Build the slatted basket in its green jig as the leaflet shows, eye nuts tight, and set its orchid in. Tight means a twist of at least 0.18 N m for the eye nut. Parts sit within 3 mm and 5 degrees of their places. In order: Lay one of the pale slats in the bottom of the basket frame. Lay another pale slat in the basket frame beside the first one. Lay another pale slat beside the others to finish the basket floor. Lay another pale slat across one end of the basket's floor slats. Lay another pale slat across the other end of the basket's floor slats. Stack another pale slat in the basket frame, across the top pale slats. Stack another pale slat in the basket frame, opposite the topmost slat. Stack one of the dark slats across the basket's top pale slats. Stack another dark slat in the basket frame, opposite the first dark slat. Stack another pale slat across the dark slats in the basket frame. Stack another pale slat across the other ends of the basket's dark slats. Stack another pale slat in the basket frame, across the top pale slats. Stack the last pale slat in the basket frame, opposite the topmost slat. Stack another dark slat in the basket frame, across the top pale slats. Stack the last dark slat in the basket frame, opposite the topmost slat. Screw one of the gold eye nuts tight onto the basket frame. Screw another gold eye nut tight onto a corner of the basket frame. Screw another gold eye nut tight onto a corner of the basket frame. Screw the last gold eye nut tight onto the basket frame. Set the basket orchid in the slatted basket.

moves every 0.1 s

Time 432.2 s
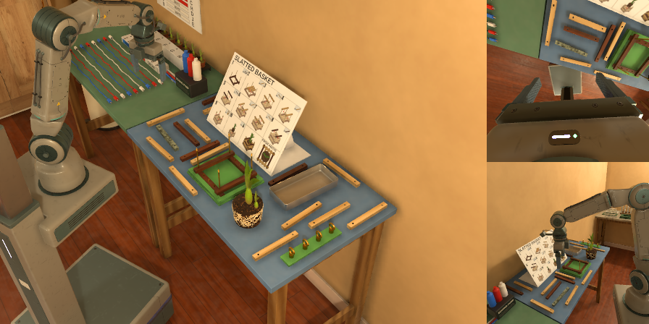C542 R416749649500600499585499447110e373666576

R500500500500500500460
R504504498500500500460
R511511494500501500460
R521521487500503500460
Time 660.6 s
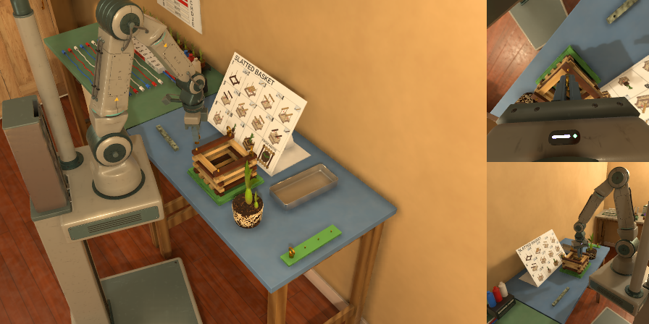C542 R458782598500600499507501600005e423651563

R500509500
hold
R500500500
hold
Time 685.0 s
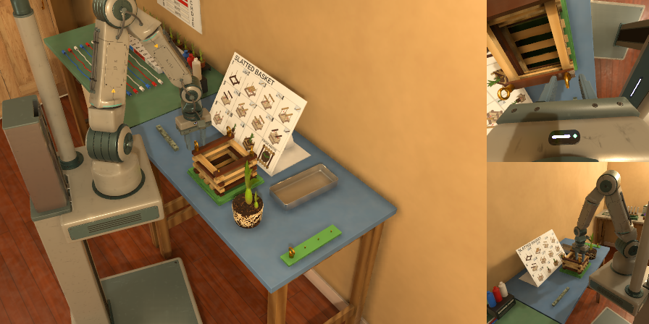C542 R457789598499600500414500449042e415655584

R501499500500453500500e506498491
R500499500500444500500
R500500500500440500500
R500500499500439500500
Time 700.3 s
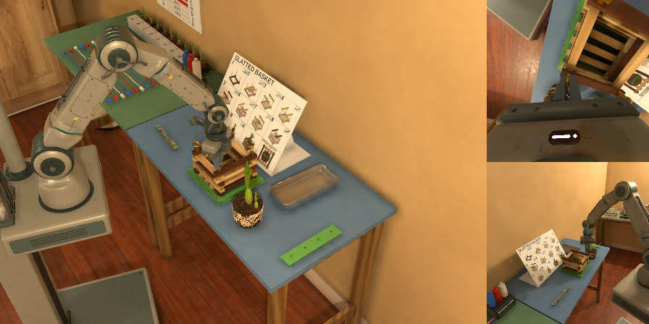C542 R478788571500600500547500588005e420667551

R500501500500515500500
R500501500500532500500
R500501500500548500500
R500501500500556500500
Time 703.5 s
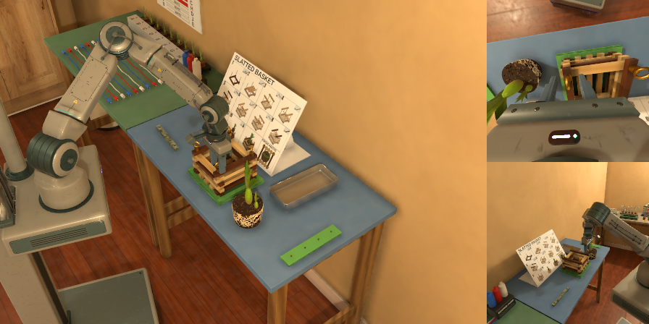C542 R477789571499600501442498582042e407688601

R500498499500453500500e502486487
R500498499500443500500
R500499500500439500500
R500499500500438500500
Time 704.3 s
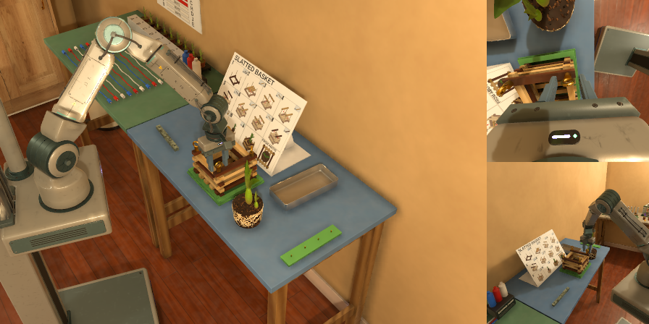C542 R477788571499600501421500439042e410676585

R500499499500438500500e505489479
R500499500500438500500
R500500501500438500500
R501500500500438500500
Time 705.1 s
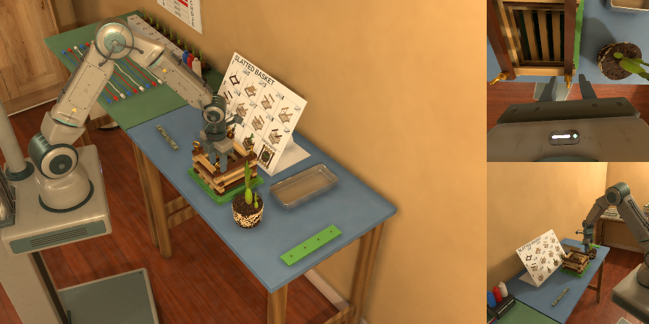C542 R478788571499600501575501434042e415669567

R500500500500438500500
R500500500500438500500e505497483
R500500500500438500500
R500499500500438500500
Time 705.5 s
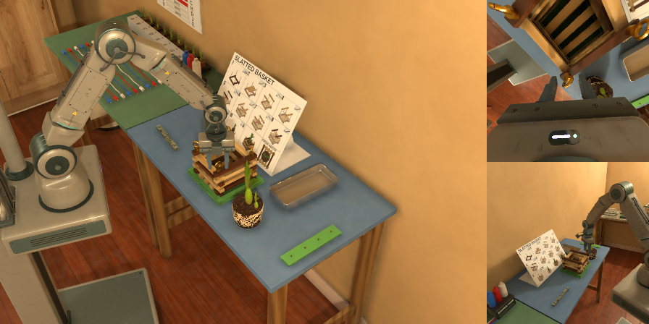C542 R478788571499600500599501515042e417667559

R500499500500438500500
R500500500500438500500
R500500500500438500500e505500483
R500500500500440500500
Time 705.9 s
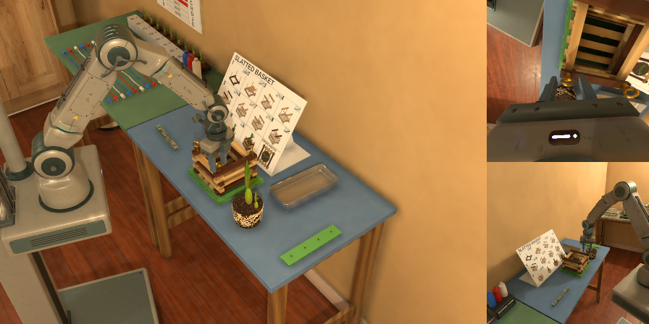C542 R478788571499600500552500586042e419667552

R500500500500447500500
R500500500500457500460
R500500500501475500460
R500500500501491500460
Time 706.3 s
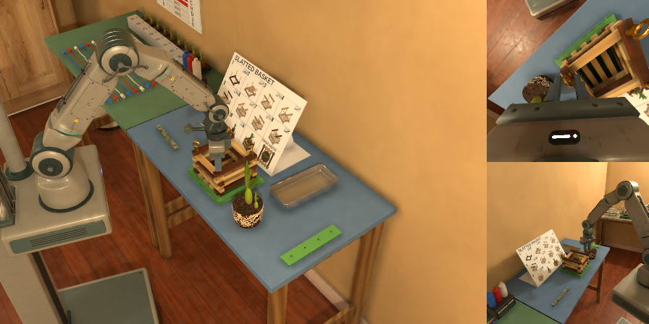C542 R478787571500600500494500600011e421667546

R500500500500499500500
R500500500
hold
hold
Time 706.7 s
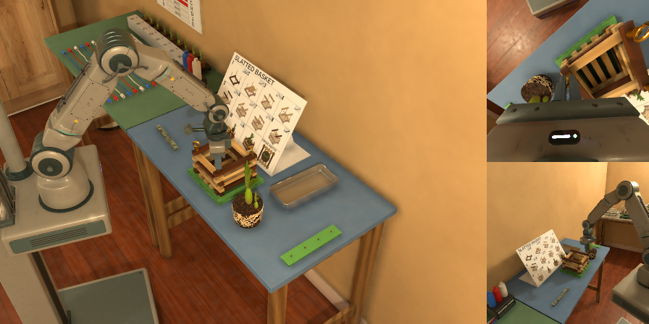C542 R478787571500600500493500600005e421667546

R500500500500516500500
R500500500500533500500
R500500500500546500500
R500500500500553500500e494500519
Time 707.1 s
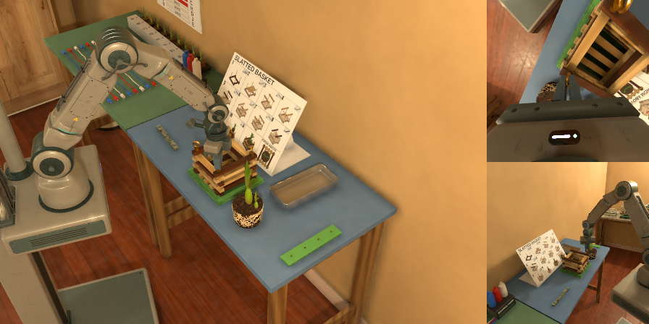C542 R478787571500600500531500595005e420667549

R500500500500557500500
R500500500500558500500
R500501500500557500500
R500501500500557500500
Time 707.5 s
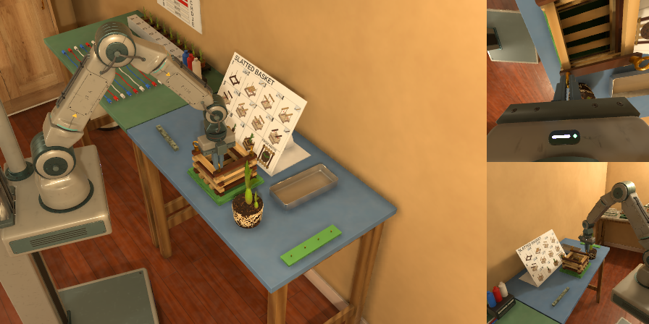C542 R478788571500600500594500535005e417667556

R500501500500558500500
R500501500500558500500e495503521
R501501500500558500500
R501501500500558500500
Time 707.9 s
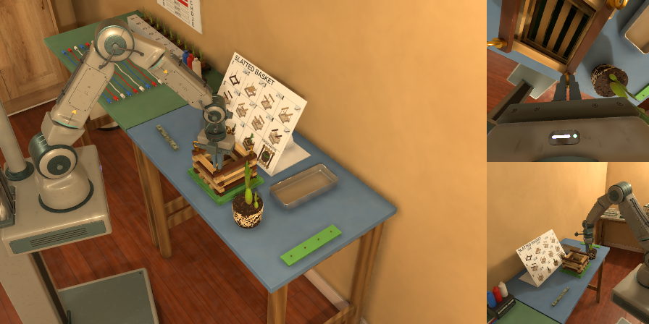C542 R477788571499600501589501455005e415668564

R501501500500558500500
R500501500500557500500
R500501500500557500500
R500501500500558500500e495507521
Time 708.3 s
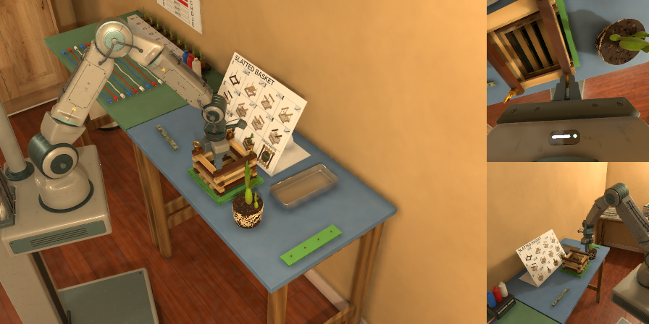C542 R477788571499600501529501404005e413670571

R500501500500558500500
R500501499500558500500
R500501499500557500500
R500501499500558500500e496511523
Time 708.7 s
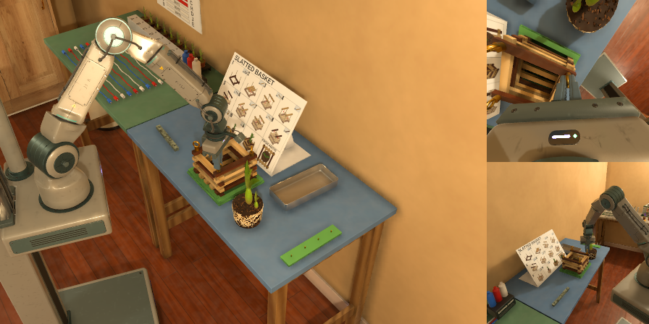C542 R477788571499600501451501413005e411673579

R500501499500558500500
R500501499500558500500
R500501499500557500500
R500501499500558500500e495515522
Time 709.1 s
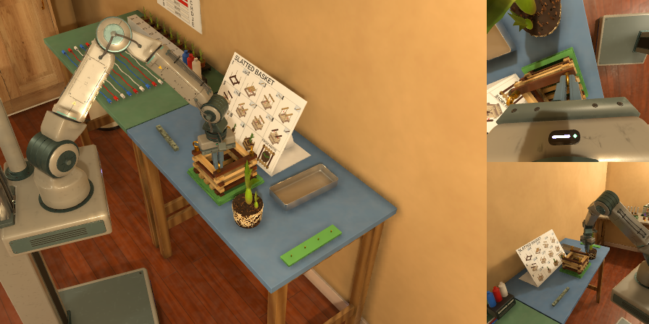C542 R477788572499600501403500476005e409677588

R500501499500558500500
R499501499500558500500
R499501499500557500500
R499501499500556500500e497519521
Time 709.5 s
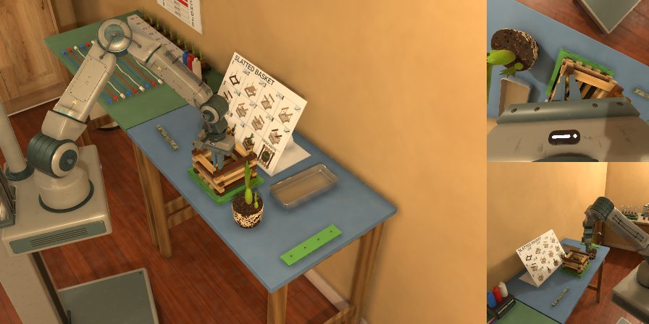C542 R477788571499600502416499554005e408684596

R500501500500549500500
R500501500499539500537
R500501500500523500500
hold
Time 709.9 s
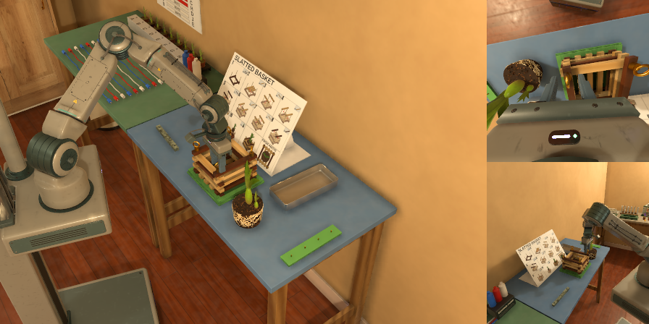C542 R478789572499600502449498586043e407689602

hold
R499500499499497500500
R499500500499484500500
R500500500500468500500
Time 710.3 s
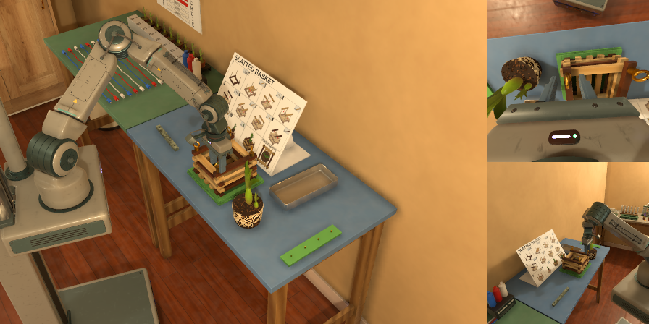C542 R477789572499600501438499578042e407688601

R500500499500453500500
R500500499500444500500e504485483
R500500500500439500500
R500500500500438500500
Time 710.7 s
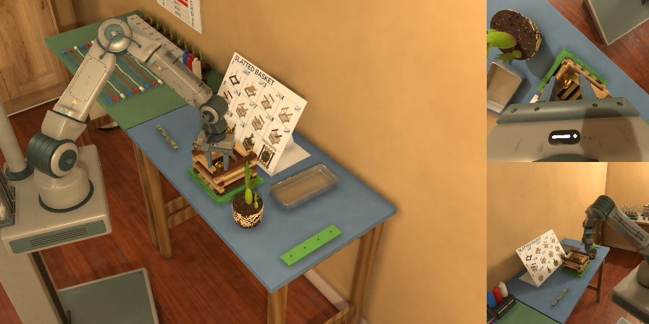C542 R477789571500600501401499511042e408682594

R500499500500438500500
R500499499500438500500
R500499500500438500500e505488479
R500500500500438500500
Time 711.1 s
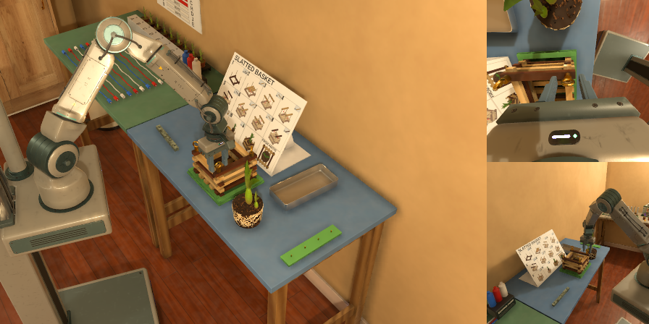C542 R477788571499600501421500439042e410676585

R500500500500438500500
R500500499500438500500
R500499499500438500500
R500499500500438500500e505493481
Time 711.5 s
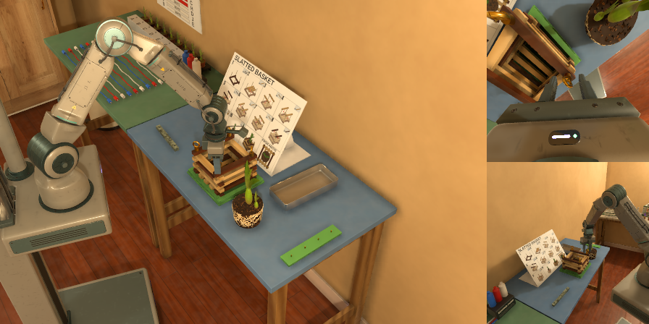C542 R477788571499600501507501400042e413671575

R500499500500438500500
R501500500500438500500
R501500500500438500500
R500500500500438500500
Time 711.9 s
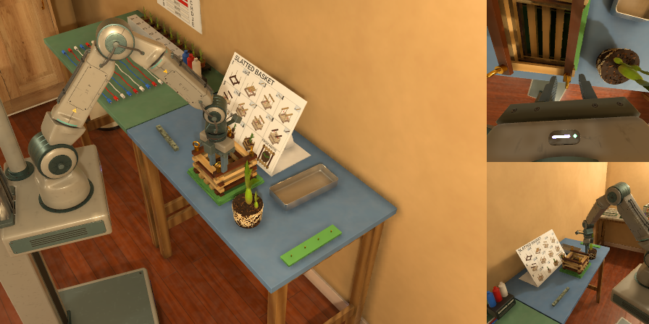C542 R478788571499600501581501442042e415669567

R500500501500438500500
R500500500500438499500e504497484
R500500500500438500500
R499499500500438500500
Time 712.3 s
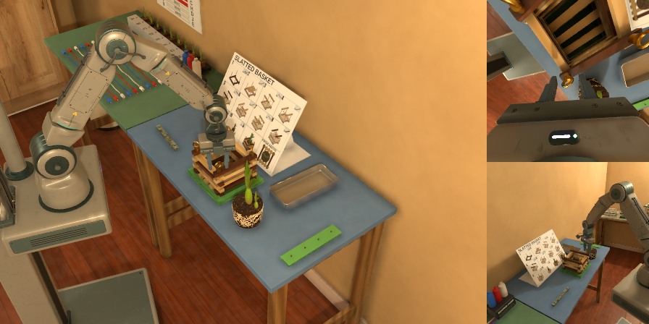C542 R478788571499600500599501514042e417668560

R500499500500438500500
R500500500500438500500
R500500500500438500500
R500500500500440500500e504500483
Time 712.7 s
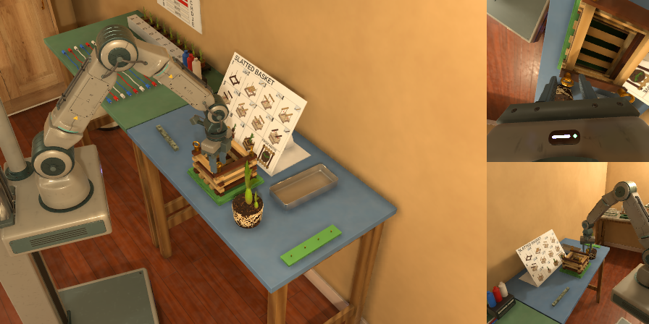C542 R478788571500600500543501590042e419667551

R500500499501447500500
R500500500501458500460
R500500500500475500460
R500500500500490500460
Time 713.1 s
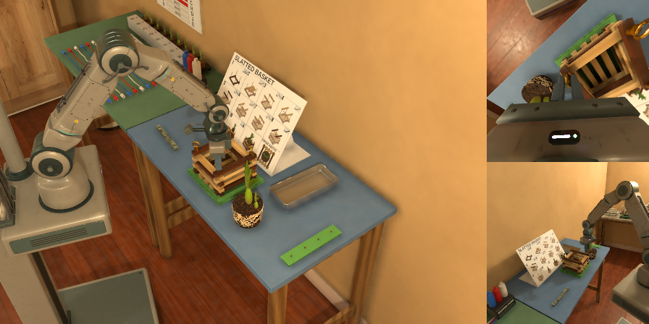C542 R478788571500600500493500600005e421667546

R499500500500499500500
hold
hold
R499500500500516500500
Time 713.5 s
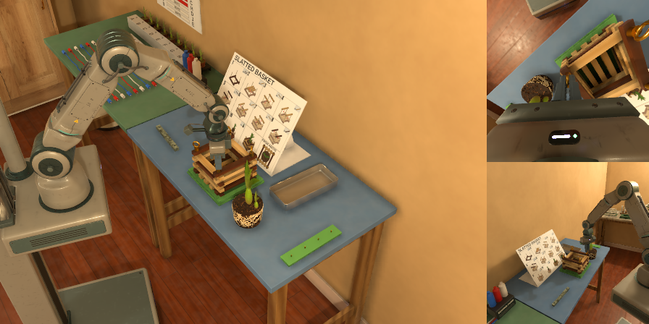C542 R478788571500600500495500600005e421667546

R500500500500533500500
R500500500500548500500e495499518
R500500500500557500500
R500500500500562500500
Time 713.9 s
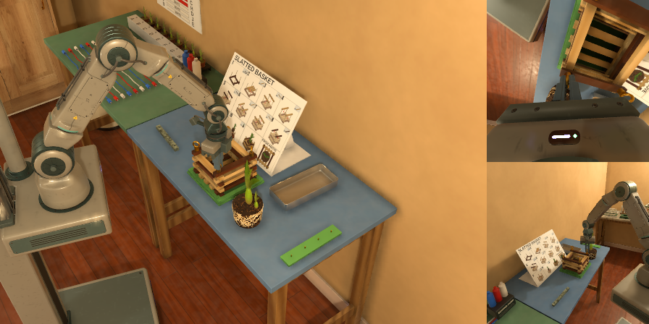C542 R478788571500600500560500580005e419667552

R500500501500563500500
R500500501500562500500
R500500501500562500500
R500501500500562500500
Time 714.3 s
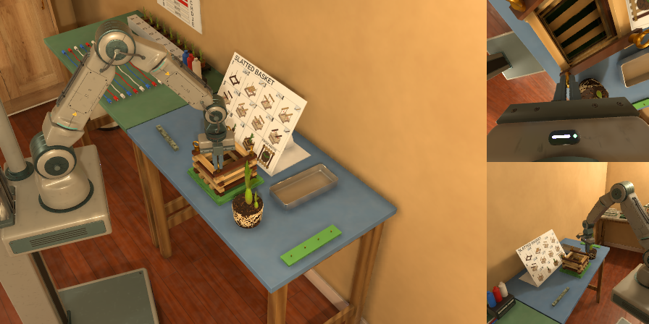C542 R478788571500600500599500515005e417667559

R500501500500563500500e495504522
R501501500500563500500
R501501500500563500500
R501501500500562500500
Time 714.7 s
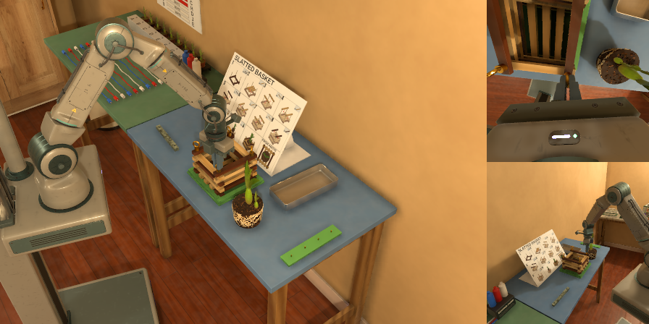C542 R477788571499600501567501426005e415669567

R501501500500562500500e495507522
R500501500500562500500
R500501500500563500500
R500501500500563500500
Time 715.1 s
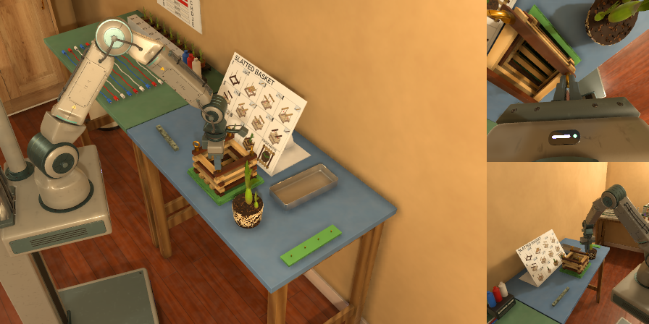C542 R477788571499600501485501401005e412671576

R500501499500563500500e495511524
R500501499500562500500
R500501499500562500500
R500501499500562500500
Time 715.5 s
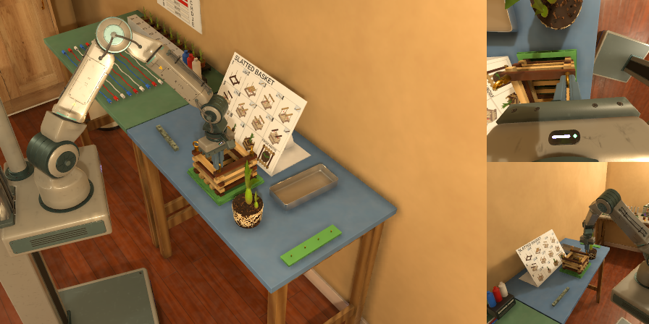C542 R477788572499600501415500448005e410676585

R500501499500563500500e495516525
R500501499500563500500
R499501499500563500500
R499501499500562500500
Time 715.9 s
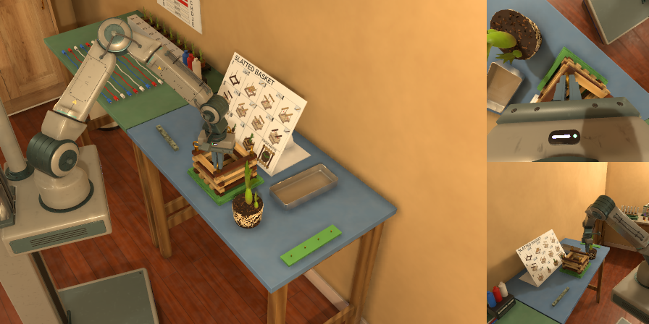C542 R478789572499600502406499533005e408682594

R499502499500561500500e496520522
R499501499500552500500
R499501499499540500537
R499501499499523501500
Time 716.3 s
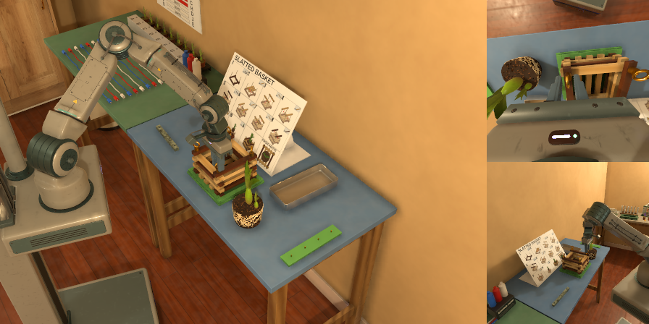C542 R477789571499600501447499585038e407689601

hold
R500501500500501500500
R500500500500497500500
R500500500500484500500
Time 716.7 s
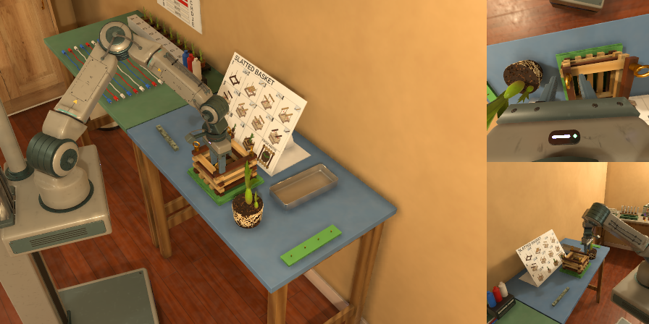C542 R477789571499600501448499586042e407689602

R500500500500468500500
R500500499500453500500e502486486
R500500499500444500500
R500500500500439500500
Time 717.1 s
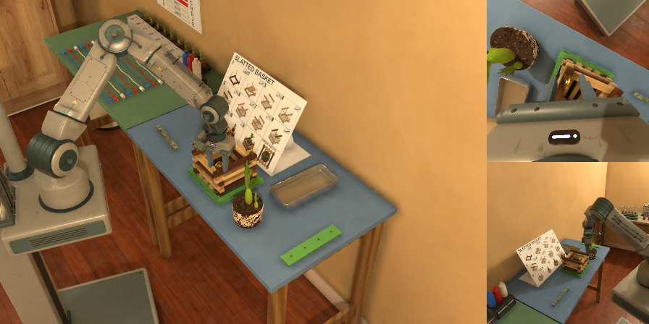C542 R477789571499600501405499532042e408684597

R500499500500438500500e504483479
R500499500500438500500
R500500500500438500500
R500500500500438500500e506487478
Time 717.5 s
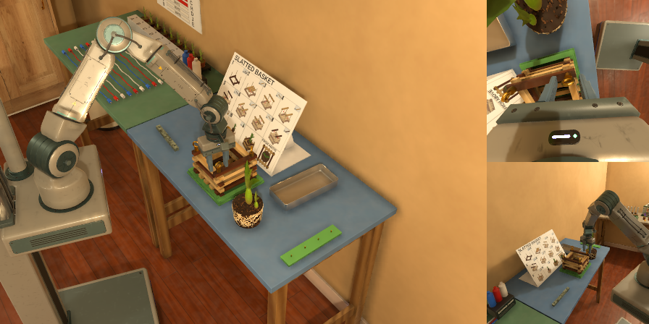C542 R477789571500600501415500448042e410677587

R500499499500438500500
R500500500500438500500
R500500500500438500500
R500500499500438501500e505492480
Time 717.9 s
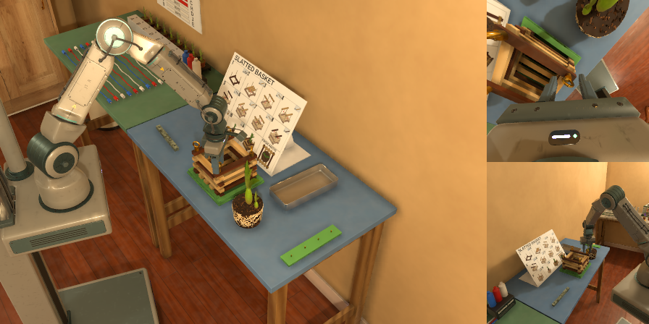C542 R478789571500600501485501401042e412672578

R500499500500438500500
R500499500500438500500
R500499500500438500500
R500500500500438500500
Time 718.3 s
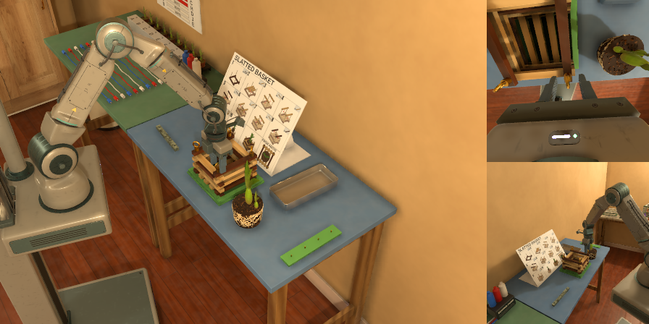C542 R478788571499600501558501419042e414670569

R500500500500438500500e505496482
R500500500500438500500
R500500500500438500500
R500500500500438500500
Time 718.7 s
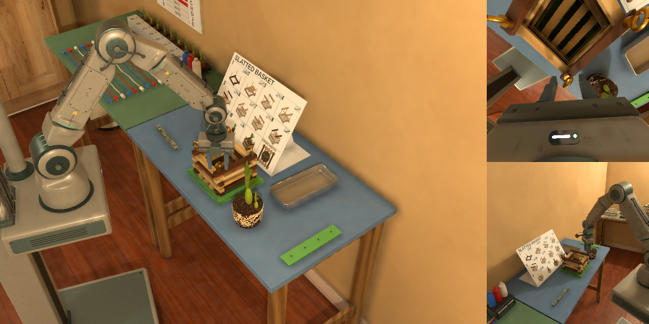C542 R478788571499600501600501504042e417668562

R500499500500438500500
R500499500500438500500e504498483
R500500500500438500500
R500500500500438500500
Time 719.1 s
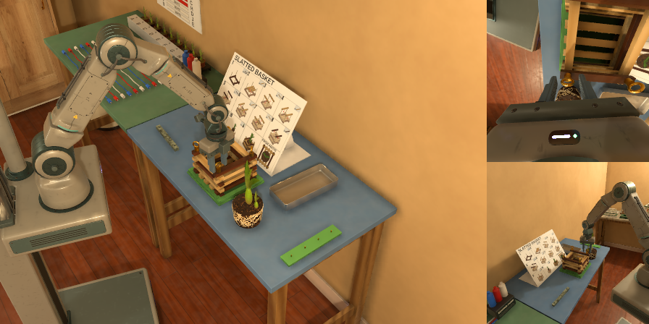C542 R478788571499600500561501579042e419667554

R500500500500440500500
R500500500501447500500
R500500500501458500460e503500489
R500500500500475500460
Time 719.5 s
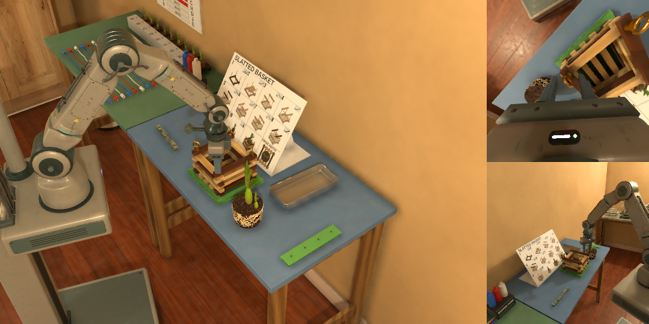C542 R478788571500600500497500600025e421668547

R500500500500490500460
R500500500
hold
hold
R500500500500516500500
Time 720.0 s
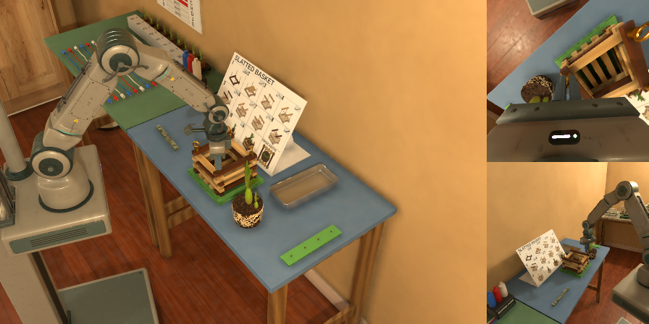C542 R478788571500600500493500600005e421667547

R500500500500533500500
R500500500500547500500
R500500500500555500500
R500500500500559500500
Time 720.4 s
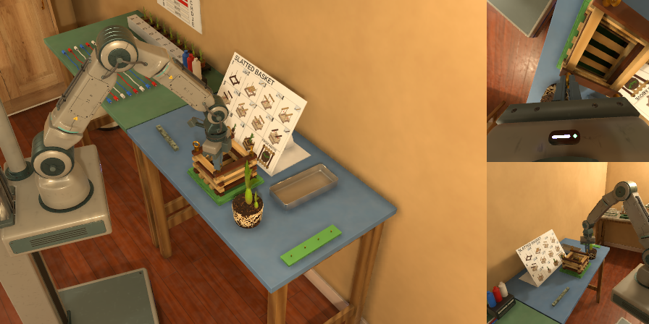C542 R478788571500600500550500587005e419667552

R500500500500560500500
R500500500500559500500
R500500500500559500500e495503521
R500500500500560500500
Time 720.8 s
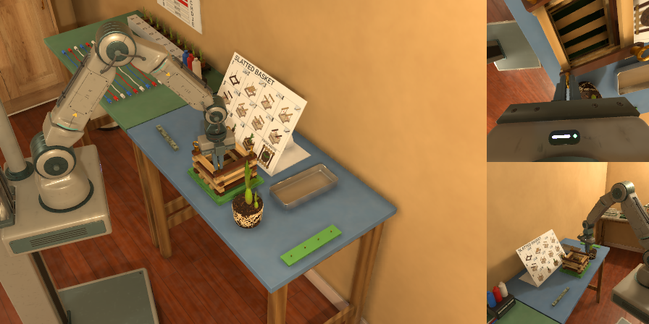C542 R478788571500600501598500521005e417667559

R500500500500560500500
R500500500500559501500
R500501500500559501500
R500501500500560500500
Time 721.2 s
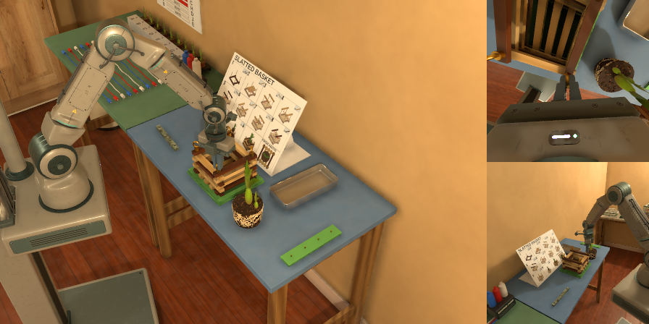C542 R477788571499600501581501441005e415669566

R500501500500560500500e495506523
R500501500500560500500
R500501500500559500500
R500501500500559500500
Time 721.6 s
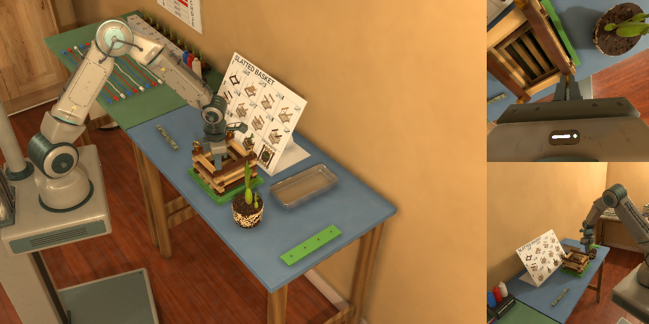C542 R477788571499600501510501400005e413671575

R500501500500559500500
R500501500500560500500e495511523
R500501499500560500500
R500501499500560500500
